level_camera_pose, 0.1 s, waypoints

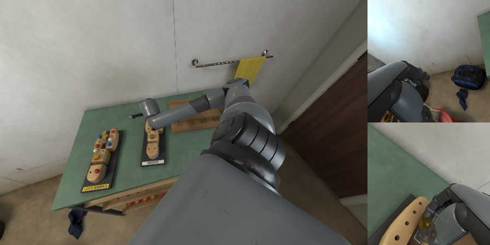R -183 554 480, -1 100 -1, -20 0 98, 16, tips 16 30 123, 25 63 124, 6 62 124, -13 42 57. L -559 272 -204, 0 100 0, 79 0 -61, 96, tips 17 13 122, 29 -106 123, 6 -107 125, -18 -107 121. Base. Head -52 50. Camera 629, 0 77 64, 100 0 0
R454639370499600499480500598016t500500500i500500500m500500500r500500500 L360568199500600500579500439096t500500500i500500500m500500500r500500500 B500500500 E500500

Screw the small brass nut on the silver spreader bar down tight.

R454639370499600500546500589002t503526490i499488496m500490495r500499500 E503500
